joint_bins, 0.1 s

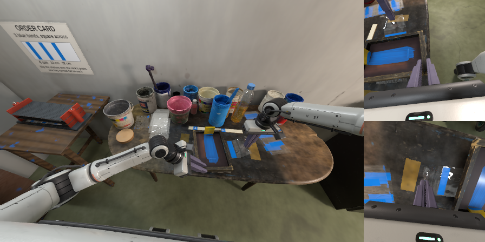R joints 88 43 -115 78 -86 63 -150, 526 -302 48, 1 0 -100, -7 100 0, 2. L joints 32 27 -62 107 57 -58 156, 376 -67 53, 8 -67 -74, -99 -11 -1, 14. Torso joints 352. Base. Head 6 47. Camera 149 8 601, 68 7 -73, 10 -100 0

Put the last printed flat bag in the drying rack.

136 131 131 134 130 136 130 0 128 128 128 128 128 128 128 0 128 128 128 128 128 128
